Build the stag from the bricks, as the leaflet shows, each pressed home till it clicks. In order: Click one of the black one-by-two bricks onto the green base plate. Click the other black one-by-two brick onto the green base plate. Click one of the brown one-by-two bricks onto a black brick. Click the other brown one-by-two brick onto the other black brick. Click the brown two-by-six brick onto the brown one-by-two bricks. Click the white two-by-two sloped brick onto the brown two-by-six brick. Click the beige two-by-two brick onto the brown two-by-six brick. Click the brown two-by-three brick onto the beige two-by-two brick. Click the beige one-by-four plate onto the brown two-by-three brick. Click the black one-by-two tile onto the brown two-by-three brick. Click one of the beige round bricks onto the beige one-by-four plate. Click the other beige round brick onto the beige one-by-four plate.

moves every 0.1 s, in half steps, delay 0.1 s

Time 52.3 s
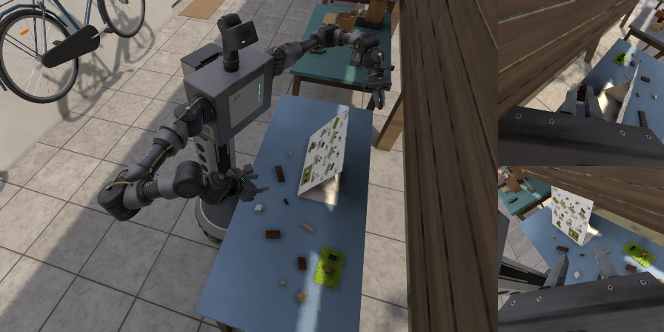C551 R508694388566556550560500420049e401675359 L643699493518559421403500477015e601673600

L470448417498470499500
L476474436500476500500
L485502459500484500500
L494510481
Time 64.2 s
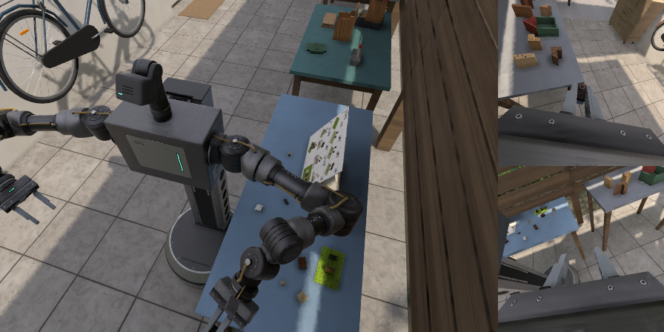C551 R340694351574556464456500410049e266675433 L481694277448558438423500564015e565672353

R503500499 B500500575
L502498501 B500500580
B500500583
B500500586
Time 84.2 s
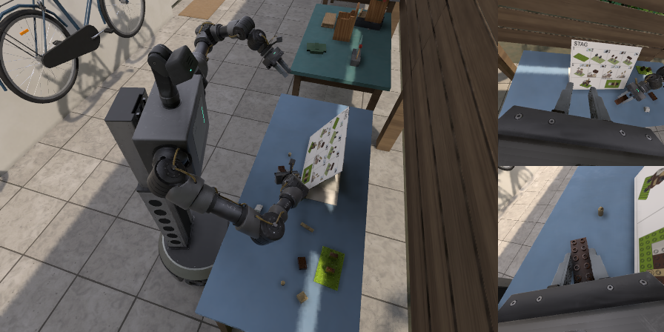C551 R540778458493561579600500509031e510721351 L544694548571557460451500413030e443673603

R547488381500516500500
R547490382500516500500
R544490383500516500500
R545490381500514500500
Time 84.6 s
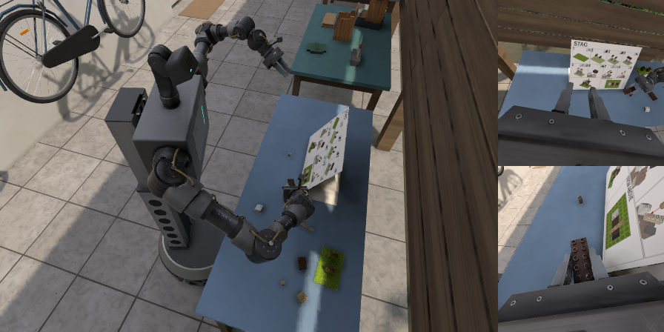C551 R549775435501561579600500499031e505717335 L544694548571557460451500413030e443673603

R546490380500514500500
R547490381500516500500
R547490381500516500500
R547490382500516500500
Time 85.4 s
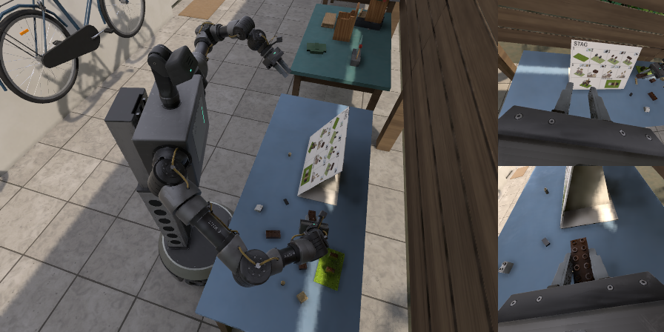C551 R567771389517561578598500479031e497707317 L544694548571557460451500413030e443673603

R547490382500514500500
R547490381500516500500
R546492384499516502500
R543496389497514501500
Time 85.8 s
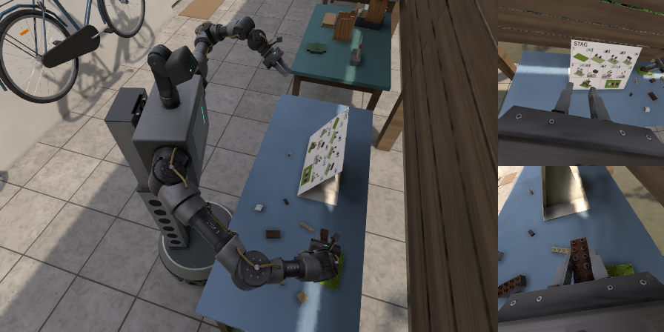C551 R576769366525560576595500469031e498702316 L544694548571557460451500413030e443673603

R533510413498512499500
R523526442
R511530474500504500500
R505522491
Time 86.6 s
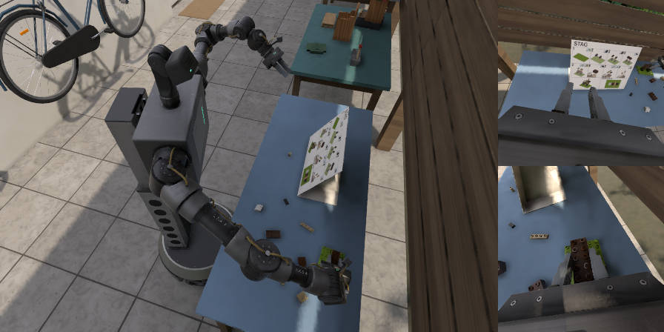C551 R582774350530561573592500462031e504702323 L544694548571557460451500413030e443673603

hold
R497502501
hold
R496502500
R498500499
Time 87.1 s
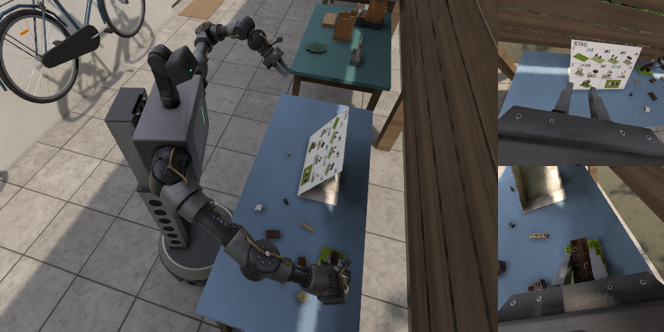C551 R581775350530561573592500462031e504703323 L544694548571557460451500413030e443673603

hold
hold
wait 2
R500502500
R500506500
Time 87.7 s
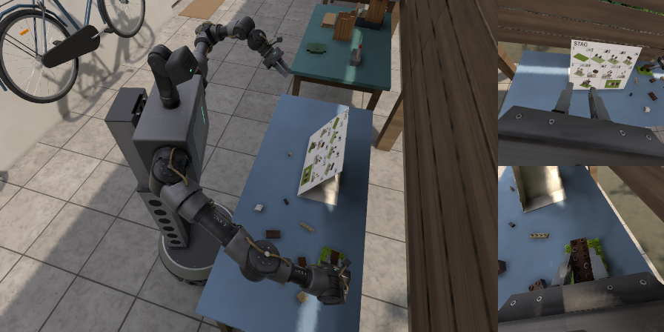C551 R581775350530561573593500462031e503703323 L544694548571557460451500413030e443673603

R499510502
hold
R500510500
hold
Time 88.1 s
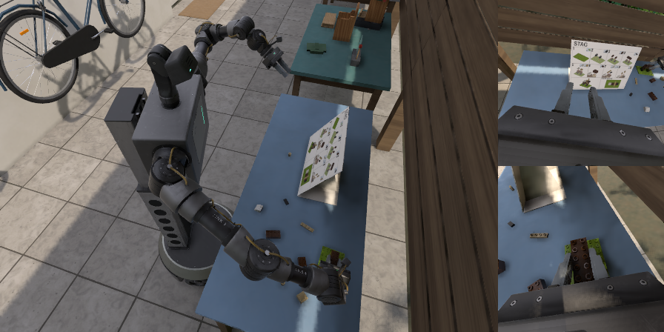C551 R581775350530561573593500462031e504703324 L544694548571557460451500413030e443673603

hold
hold
R500512500
hold
R500514500
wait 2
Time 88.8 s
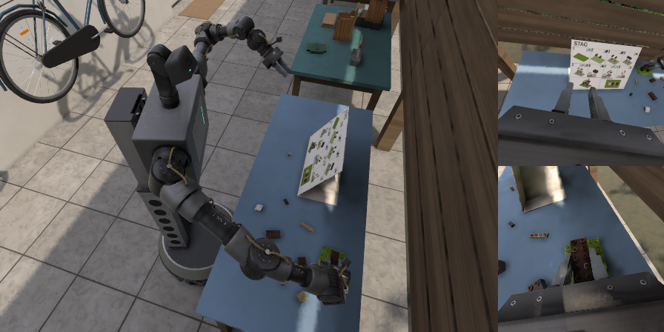C551 R581775350530561573592500462031e504703324 L544694548571557460451500413030e443673603

R500504500
R500496500
R499494502
R497494501
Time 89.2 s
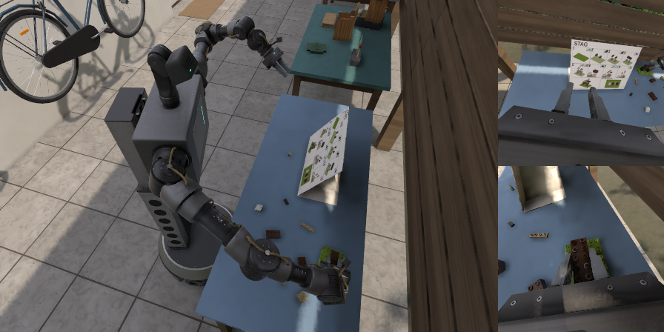C551 R581775350530561573592500462031e503703323 L544694548571557460451500413030e443673603

R497498501
R499502502
R502508501
R500512500
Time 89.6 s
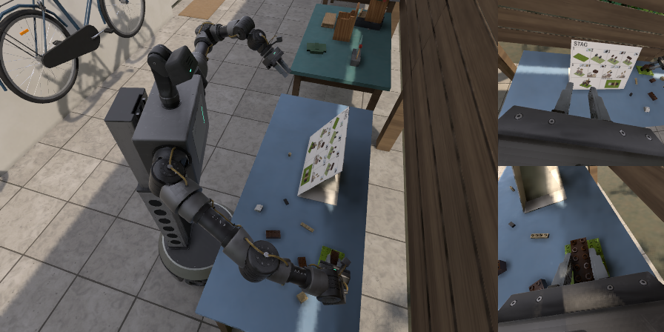C551 R581775351530561573593500462031e503703323 L544694548571557460451500413030e443673603

hold
hold
hold
hold
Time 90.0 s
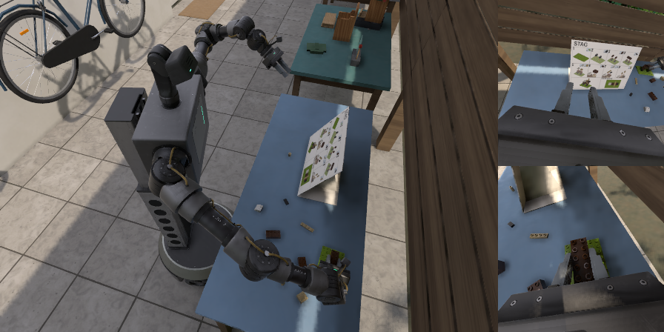C551 R581775351530560574593500462031e503703323 L544694548571557460451500413030e443673603

R498512499
R498516499
R498520499496500503500
R498522499
R498524499
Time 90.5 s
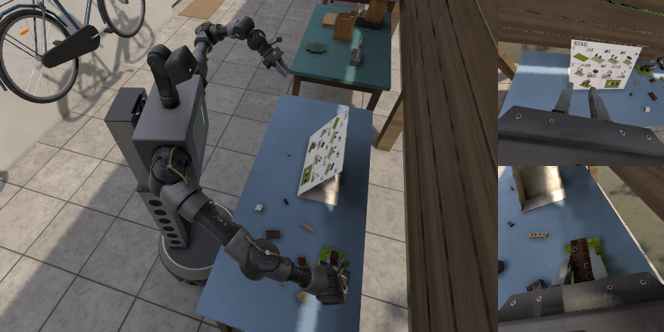C551 R581776351530561573593500462031e504704324 L544694548571557460451500413030e443673603

R498526499
R498528499
hold
hold
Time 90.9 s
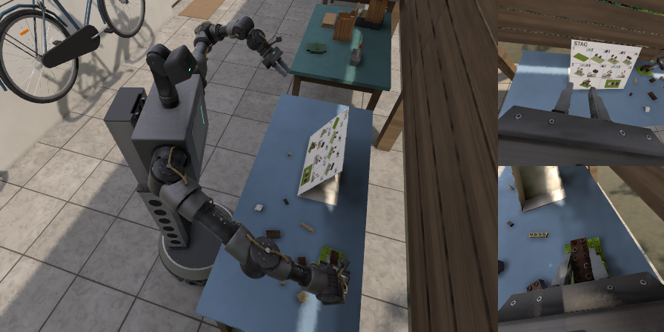C551 R581776351530561573593500462031e505704325 L543694548572557460451500413030e443673603

R498516499
R498504499496500503515
R498502499
hold
hold
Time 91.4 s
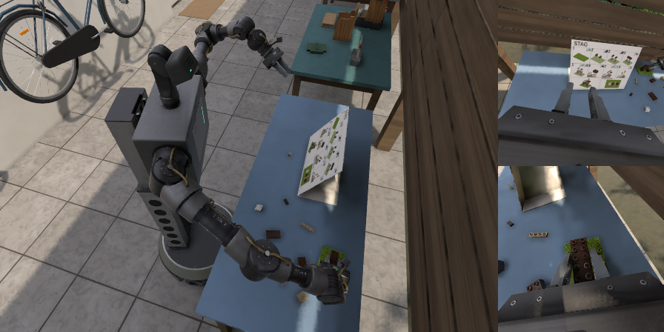C551 R581776351530562573592500462041e504703323 L544694548571557460451500413030e443673603

hold
hold
hold
hold
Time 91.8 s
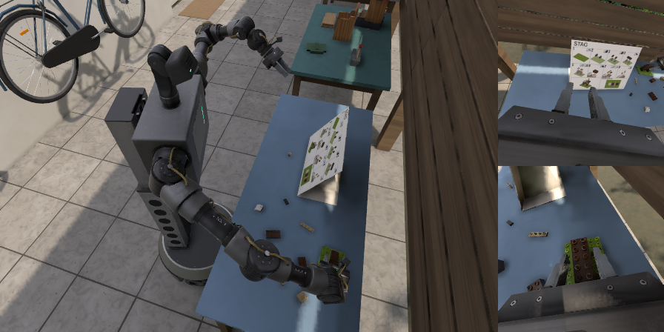C551 R581776351530562572593500462046e504703323 L544694548571557460451500413030e443673603

hold
R500470500
R496444503500502500500
R477430519
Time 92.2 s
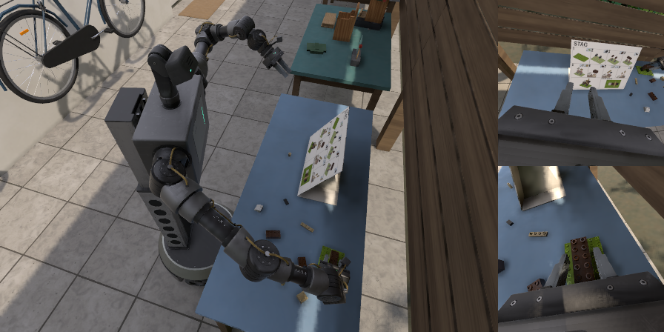C551 R581773351530562572592500462046e502700320 L544694548571557460451500413030e443673603

R449442539500502500503
R428464558500502500500
R416486567500504500500
R410506575
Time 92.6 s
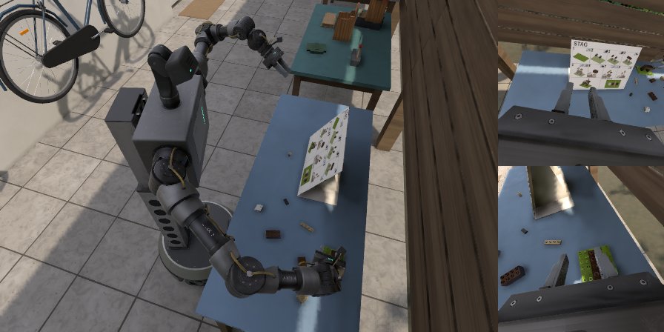C551 R573764357531563572592500460049e491699308 L544694548571557460451500413030e443673603

R410512575
R410516575502502501500
R411514574503502499503
R411516574502502501500
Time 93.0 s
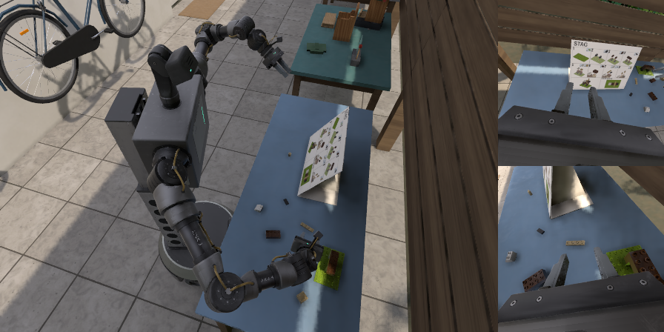C551 R554766373532563571591500458049e475705299 L544694548571557460451500413030e443673603

R411514574500502500504
R410516575500504500500
R410516575
R413516574
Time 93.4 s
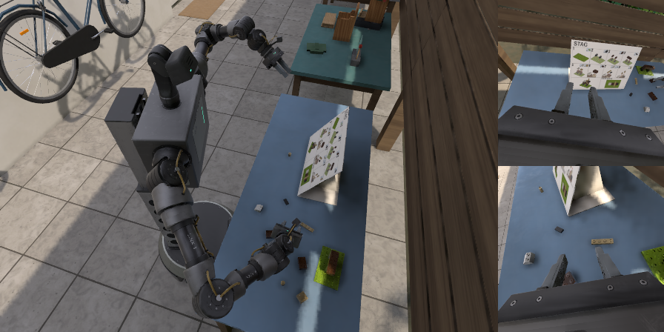C551 R537769387534563570590500456054e468709298 L544694548571557460451500413030e443673603

R413516574500502500500
R410516575
R410516575500502500504
R414516571500502500500
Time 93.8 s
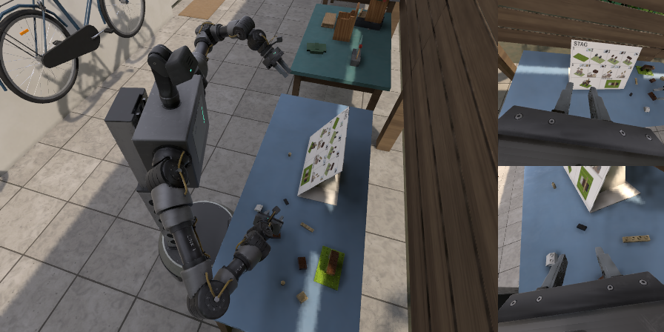C551 R522772400535563569589500455054e466714299 L544694548571557460451500413030e443673603

R423520566
R446528553502502501500
R470534536
R490526520
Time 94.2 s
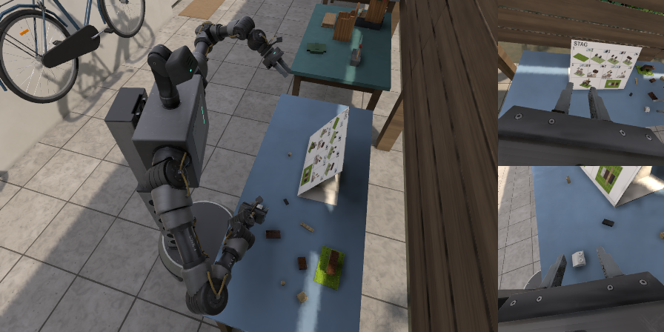C551 R508775412536563569589500454058e464724304 L544694548571557460451500413030e443673603

hold
R499502502
hold
hold
R505520507500500500496
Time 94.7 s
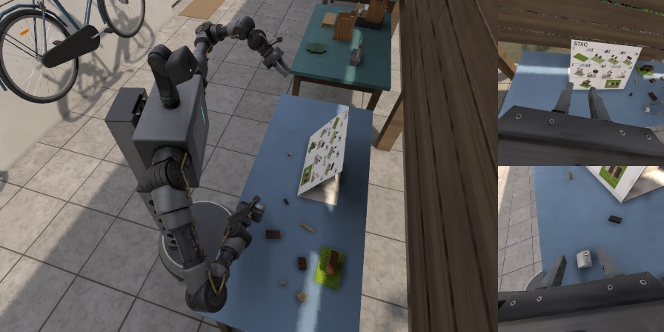C551 R507779415536563569589500454058e463727306 L544694548571557460451500413030e443673603

R510538516500500500488
R510546516
R505538507
R500524500
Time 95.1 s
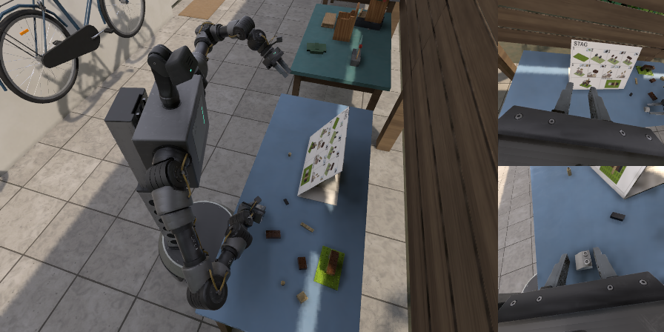C551 R508785417536563569589500454046e463732309 L544694548571557460451500413030e443673603

hold
hold
R500500500498500499476
hold
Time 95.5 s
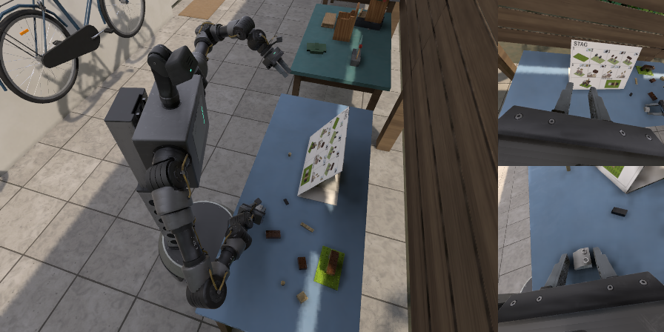C551 R508787417536563569589500454046e462732309 L544694548571557460451500413030e443673603

R500500500500500500500
hold
hold
hold
R506474496500504500500
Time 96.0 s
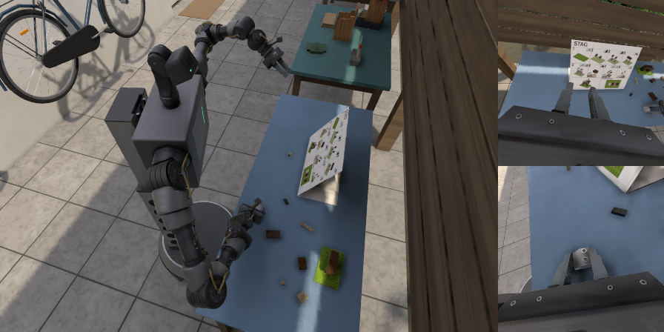C551 R508787417536563569589500454031e462733309 L544694548571557460451500413030e443673603

R515448488500508500500
R540440469500520500500
R562456453500532500500
R576470442500540500500
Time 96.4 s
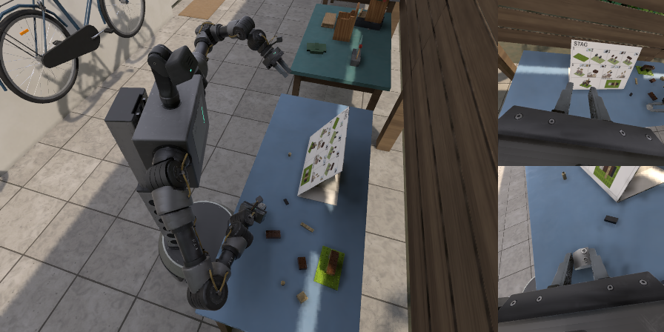C551 R511780415540563567586500449031e463729307 L544694548571557460451500413030e443673603

R581478438500542500500e505480489
R579482437500544500500e507482490
R579482437500544500500
R577484438498542499500
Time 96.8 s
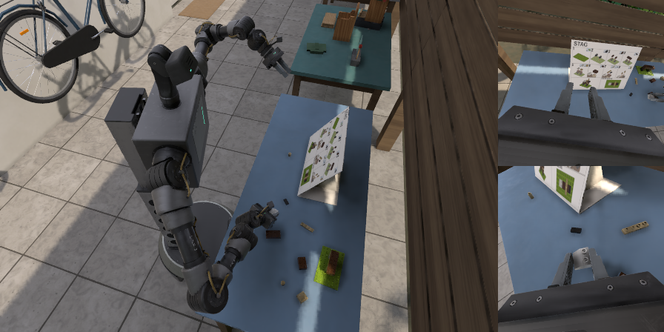C551 R526775403556563554569501427031e464725305 L544694548571557460451500413030e443673603

R577484436498542499500
R577484436500542500500
R577486436500542500500
R577486438500542500500
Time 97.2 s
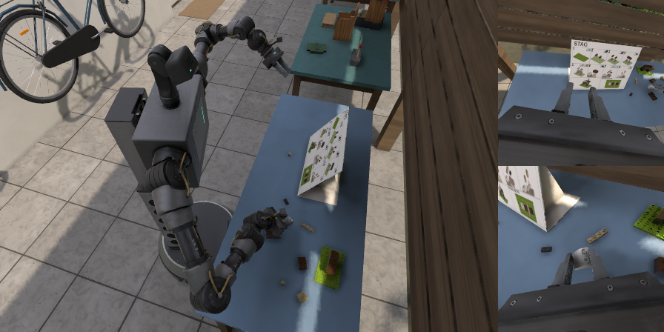C551 R543772390570563533543500410031e468723305 L544694548571557460451500413030e443673603

R575484437498544499500
R575484437498544499500
R573484436500542500500
R573484436500542500500
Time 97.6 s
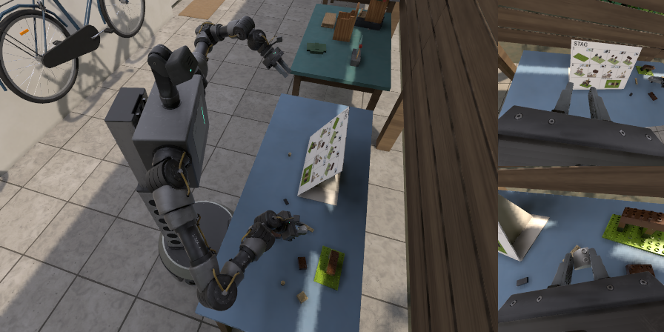C551 R558769378577563512516500401031e474723308 L544694548571557460451500413030e443673603

R571484435500542500500
R573484436500544500500
R571484435500544500500
R570486437499542502500
